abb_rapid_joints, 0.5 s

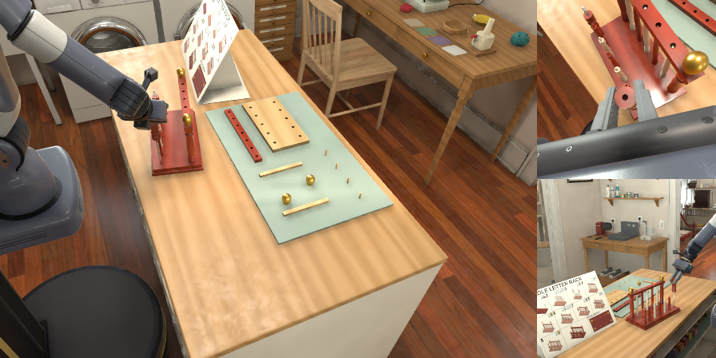R joints 11 18 120 59 47 -119, 403 76 185, 29 58 -76, 90 -44 0, 23. Torso joints 575. Base. Camera 288 -871 891, 31 63 -71, 91 -40 4
MoveAbsJ [11.1,17.9,120.5,59.0,47.0,-119.1], vmax, fine, tool0;
g_MoveTo 22.9;
Set_torso [575.3];
Set_base [0.0,0.0,0.0];

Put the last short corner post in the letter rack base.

MoveAbsJ [11.1,19.7,121.0,60.9,45.8,-121.9], vmax, fine, tool0;
g_MoveTo 0.5;
Set_base [0.0,0.1,0.0];
